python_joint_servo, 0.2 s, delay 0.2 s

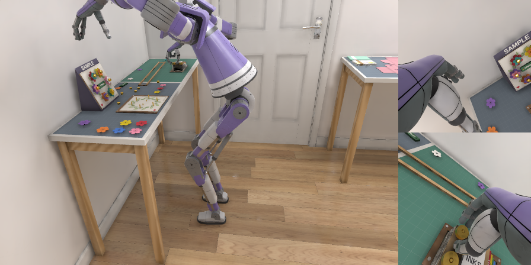R joints -30 52 55 117 75 -55 -9, 318 -488 866, -1 0 -100, 100 4 -1, 32, tips 15 23 124, 23 70 125, 7 70 125, -10 40 66. L joints 45 106 16 123 101 -78 37, 398 325 1180, 0 0 -100, -100 0 0, 96, tips 15 12 123, 21 -106 124, 4 -106 125, -13 -107 122. Torso joints 411. Base. Camera -210 1368 1346, 17 -86 -48, -98 -17 -5
right.servo_j([-0.527, 0.911, 0.957, 2.037, 1.302, -0.957, -0.162])
right.gripper.move(0.032)
right.move_thumb(0.015, 0.023, 0.124)
right.move_index(0.023, 0.070, 0.125)
right.move_middle(0.007, 0.070, 0.125)
right.move_ring(-0.010, 0.040, 0.066)
left.servo_j([0.780, 1.856, 0.286, 2.154, 1.756, -1.361, 0.653])
left.gripper.move(0.096)
left.move_thumb(0.015, 0.012, 0.123)
left.move_index(0.021, -0.106, 0.124)
left.move_middle(0.004, -0.106, 0.125)
left.move_ring(-0.013, -0.107, 0.122)
torso.move(0.411)
base.move(0.000, 0.000, 0.000)

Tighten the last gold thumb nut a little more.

right.servo_j([-0.493, 1.005, 0.943, 1.842, 1.698, -1.067, -0.808])
right.move_ring(-0.010, 0.041, 0.065)
left.servo_j([0.782, 1.855, 0.285, 2.155, 1.755, -1.363, 0.653])
